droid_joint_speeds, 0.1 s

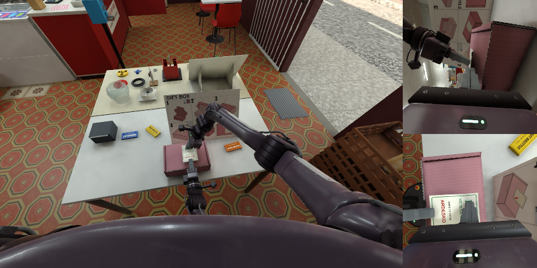R joints 53 0 -62 39 -65 -17 9, 529 72 95, -6 42 -91, 99 16 2, 0. L joints -4 5 -64 70 71 0 -65, 439 52 100, 97 16 -17, -17 -3 -98, 0. Torso joints 835. Base. Head 0 55. Camera 126 0 795, 57 0 -82, 0 -100 0

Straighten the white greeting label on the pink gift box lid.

[0.00, 0.00, 0.00, -0.01, 0.00, 0.00, 0.00, 0.99, 0.00, 0.01, 0.01, -0.02, -0.01, 0.01, 0.03, 1.00, 0.000, 0.000, 0.000, 0.00, 0.00, 0.00]
